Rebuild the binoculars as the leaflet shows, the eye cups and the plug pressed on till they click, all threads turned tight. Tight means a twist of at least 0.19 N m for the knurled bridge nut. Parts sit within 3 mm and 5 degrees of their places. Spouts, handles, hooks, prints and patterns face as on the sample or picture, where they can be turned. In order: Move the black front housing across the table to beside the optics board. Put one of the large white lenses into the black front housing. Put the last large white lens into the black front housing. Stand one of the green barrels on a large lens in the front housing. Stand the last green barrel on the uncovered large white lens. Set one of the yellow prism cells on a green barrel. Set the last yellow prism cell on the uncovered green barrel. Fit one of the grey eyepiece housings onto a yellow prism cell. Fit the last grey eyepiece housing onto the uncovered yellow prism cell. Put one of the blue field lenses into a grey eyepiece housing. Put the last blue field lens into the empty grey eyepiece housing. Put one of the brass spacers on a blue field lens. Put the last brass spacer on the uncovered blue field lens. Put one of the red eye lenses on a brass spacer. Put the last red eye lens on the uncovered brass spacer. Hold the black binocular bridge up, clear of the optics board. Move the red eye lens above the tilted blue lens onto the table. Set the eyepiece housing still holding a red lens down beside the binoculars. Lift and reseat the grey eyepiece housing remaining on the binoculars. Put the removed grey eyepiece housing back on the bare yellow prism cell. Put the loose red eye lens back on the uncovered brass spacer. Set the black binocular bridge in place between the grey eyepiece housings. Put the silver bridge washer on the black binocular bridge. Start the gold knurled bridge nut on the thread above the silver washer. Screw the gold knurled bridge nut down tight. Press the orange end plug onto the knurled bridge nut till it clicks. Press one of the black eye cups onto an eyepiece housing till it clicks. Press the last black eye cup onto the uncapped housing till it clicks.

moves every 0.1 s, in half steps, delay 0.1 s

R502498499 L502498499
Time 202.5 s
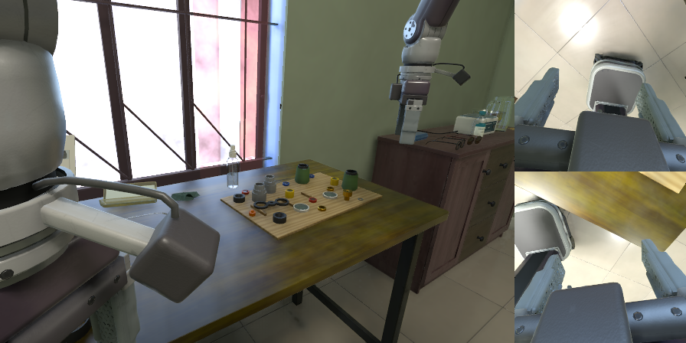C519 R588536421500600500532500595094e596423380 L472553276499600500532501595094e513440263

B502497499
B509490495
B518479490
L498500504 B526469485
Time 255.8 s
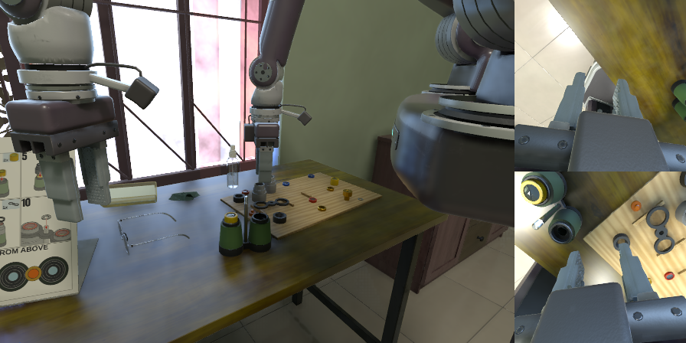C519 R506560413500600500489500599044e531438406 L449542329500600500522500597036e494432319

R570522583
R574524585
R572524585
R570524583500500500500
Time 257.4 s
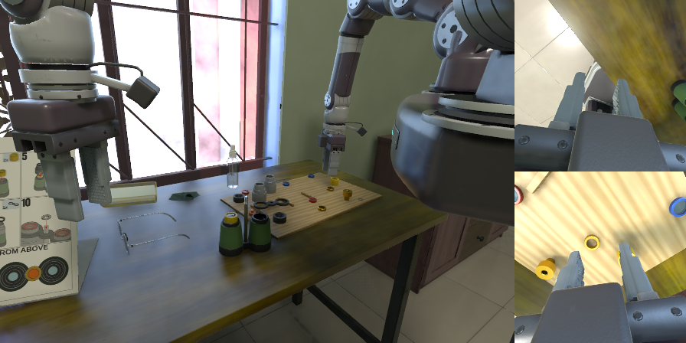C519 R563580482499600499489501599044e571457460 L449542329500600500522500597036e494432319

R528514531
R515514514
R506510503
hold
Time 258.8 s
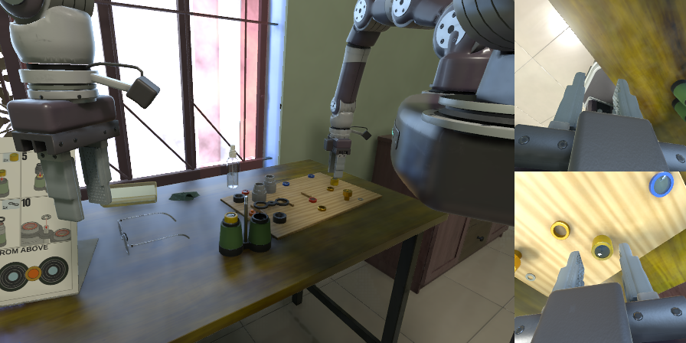C519 R569584489500600500489500599044e576462463 L449542329500600500522500597036e494432319

R504520501
R503524500
R501518499
R500512497
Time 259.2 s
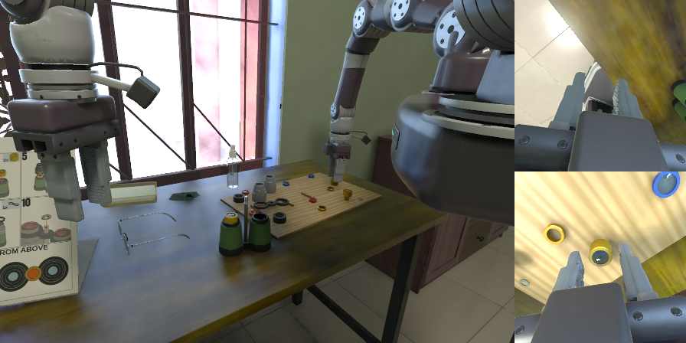C519 R569589490500600500489500599044e576466464 L449542329500600500522500597036e494432319

hold
R501500499
hold
R501498499500500500460
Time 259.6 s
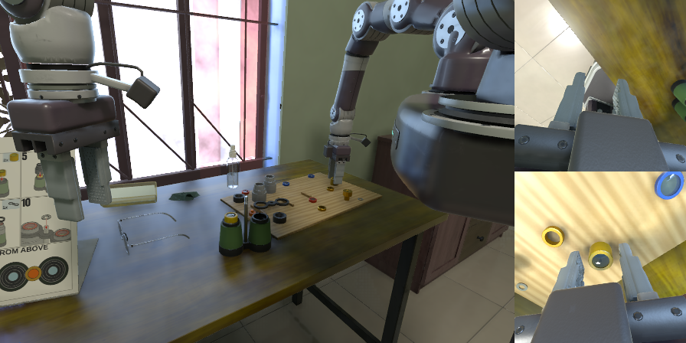C519 R569590490500600500489500599044e576468464 L449542329500600500522500597036e494432319

R500498497500500500460
R500498497500500500471
hold
R501492499
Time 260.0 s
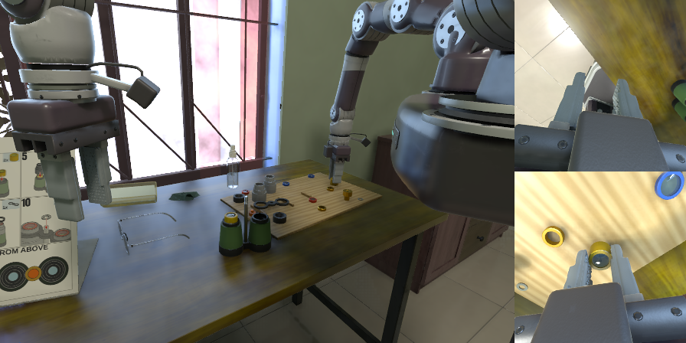C519 R569590490500600500489500599026e576468464 L449542329500600500522500597036e494432319

R500480497
R492468485
R479460467
R464464442
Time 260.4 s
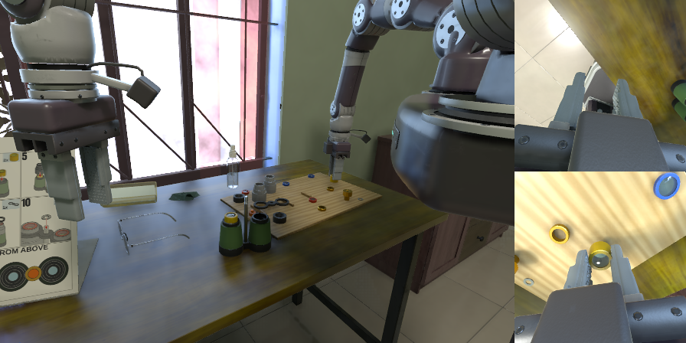C519 R568586488500600500489500599026e575464463 L449542329500600500522500597036e494432319

R449472423
R441480411
R438482408
R438482405
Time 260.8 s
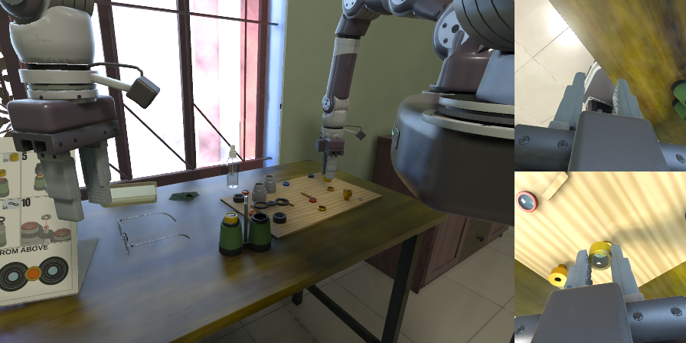C519 R557580472500600501489500599026e566456457 L449542329500600500522500597036e494432319

R439484406
R438484408
R438484408
R438482411
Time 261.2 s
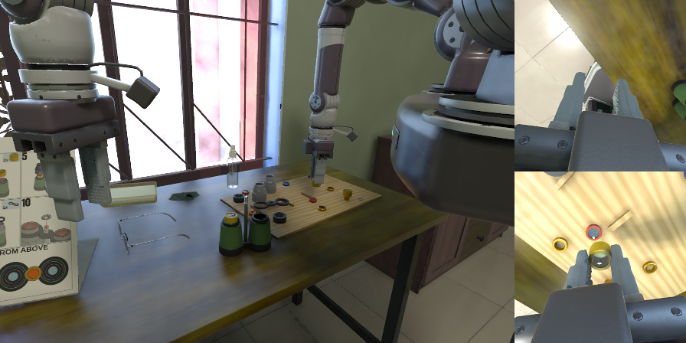C519 R544577453500600500489500599026e553452446 L449542329500600500522500597036e494432319

R440482412
R437482412
R435482411
R432480411
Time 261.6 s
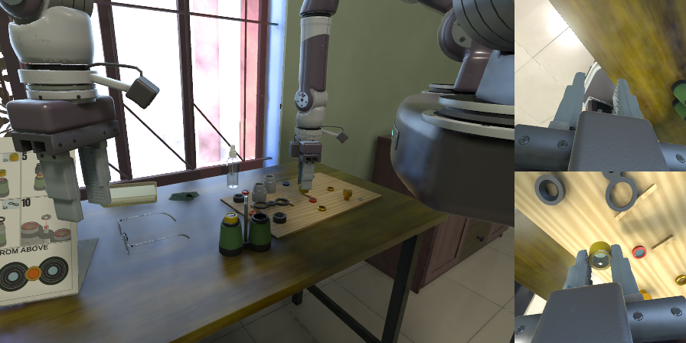C519 R532574434500600500489500599026e540448431 L449542329500600500522500597036e494432319

R432480411
R432480411
R432482411
R435482414
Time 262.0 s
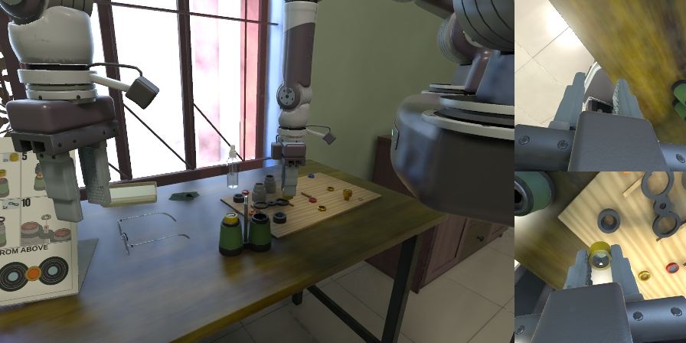C519 R519571415500600500489500599026e530445414 L449542329500600500522500597036e494432319

R437482418
R444486425500500500500
R453492435
R468502455
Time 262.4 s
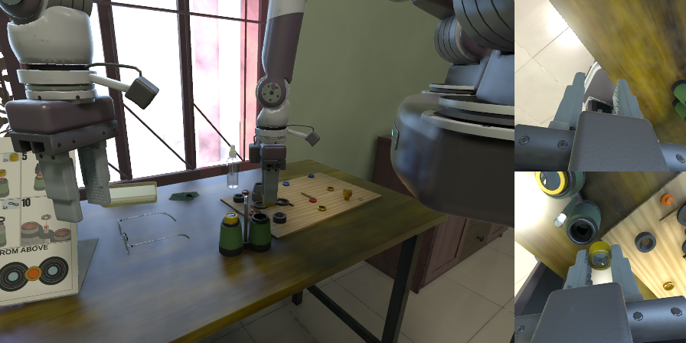C519 R507568399500600500489500599026e526444398 L449542328500600500522500597036e494432319

R486510477
R497512492
hold
hold
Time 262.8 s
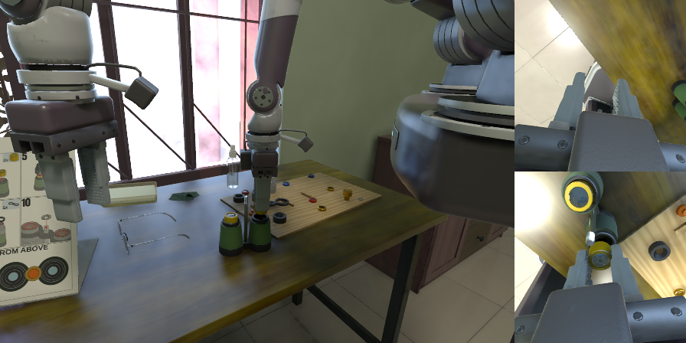C519 R503570394500600500489500599026e524446393 L449542329500600500522500597036e494432319

hold
hold
R501500501
R503500503
hold
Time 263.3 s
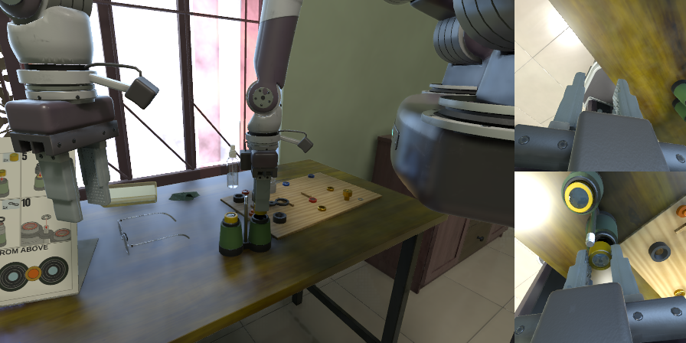C519 R503570394500600500489500599026e524446393 L449542329500600500522500597036e494432319

hold
hold
R501506501
R500512503
R500516503
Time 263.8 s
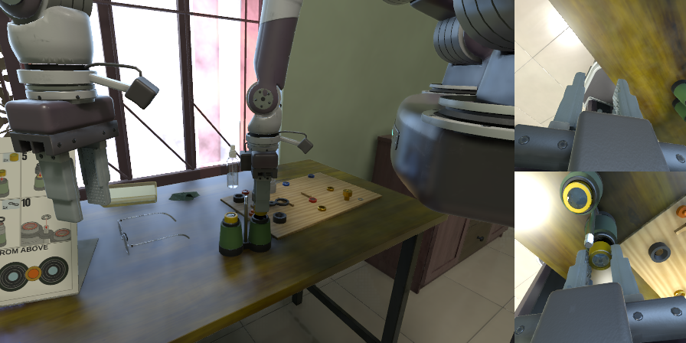C519 R503571394500600500489500599026e524447393 L449542329500600500522500597036e494432319

R501516501
R503514500
R504512501500500500514
R503506500
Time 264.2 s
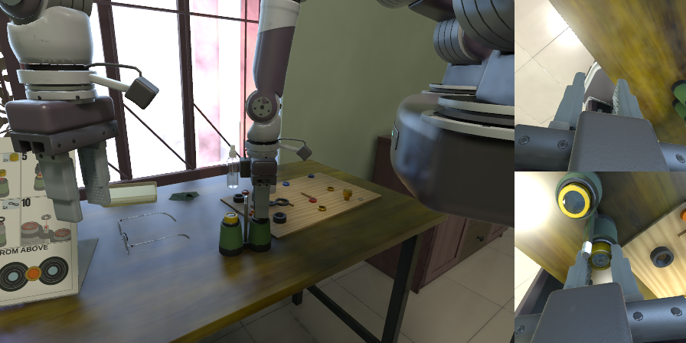C519 R503575394500600500489500599032e522450393 L449542329500600500522500597036e494432319

hold
hold
R501496501
R501486501
R502472504
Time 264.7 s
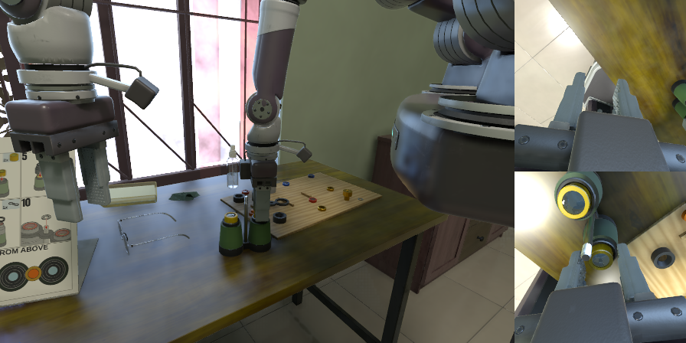C519 R503575394500600500489500599040e522451393 L449542329500600500522500597036e494432319

R502464518
R503464538
R502480569
R501500596500500500506
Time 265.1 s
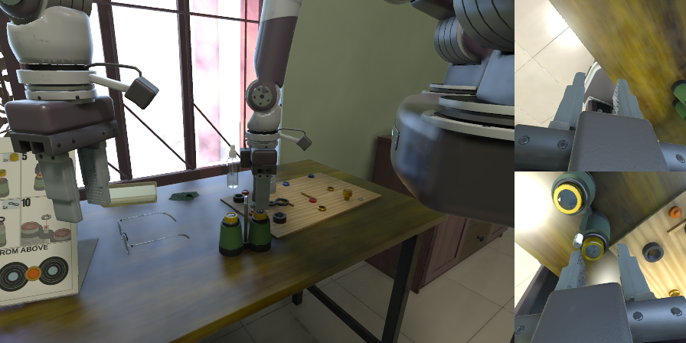C519 R503569398500600500489500599040e525445396 L449542328500600500522500597036e494432319

R502512610
R501512612
R501512615
R499512616
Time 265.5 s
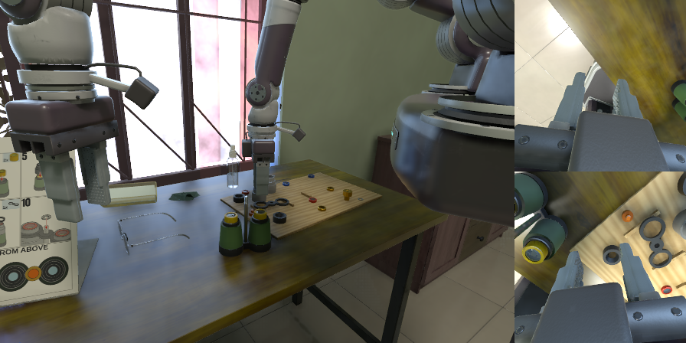C519 R503570419500600499489501599046e527448412 L449542329500600500522500597036e494432319

R502514613
R502514608
R501510593
R500510574
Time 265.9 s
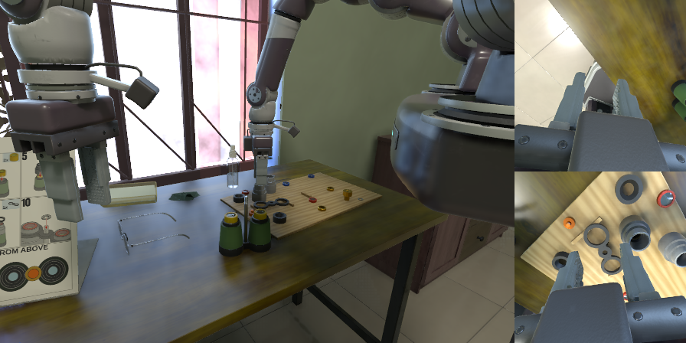C519 R503573443500600499489501599046e531454427 L449542329500600500522500597036e494432319

R501512547
R499514521
R500510506
hold
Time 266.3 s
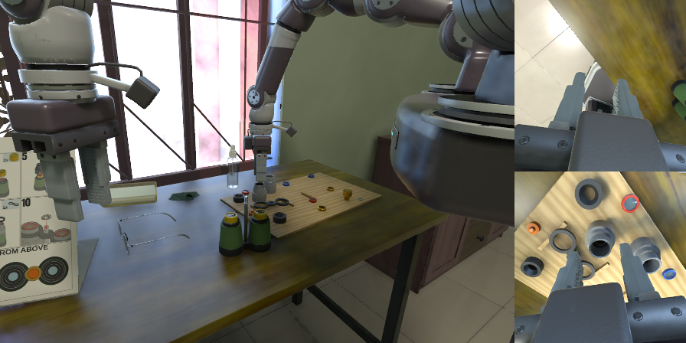C519 R503576454500600499489501599046e533459433 L449542329500600500522500597036e494432319

hold
hold
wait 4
R500504497
R501514496
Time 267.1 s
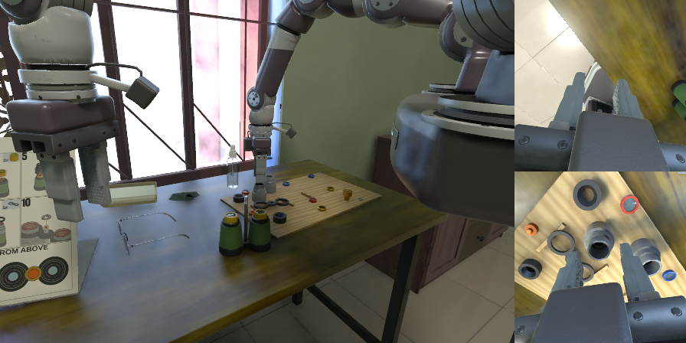C519 R503576454500600500489500599046e532459433 L449542329500600500522500597036e494432319

R503524497
R503526497
R501520499
R501512499
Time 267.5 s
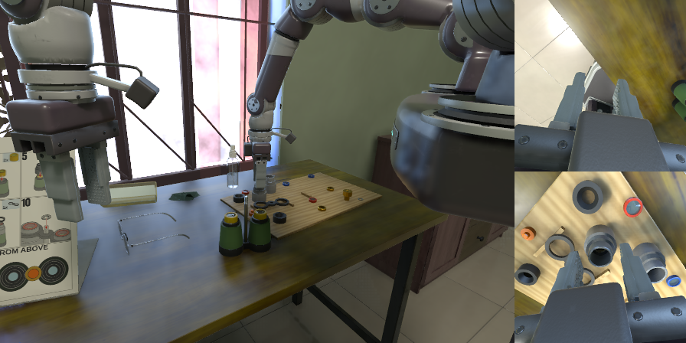C519 R503581453500600500489500599046e531463433 L449542329500600500522500597036e494432319

R503504500
hold
hold
R501498499500500500460
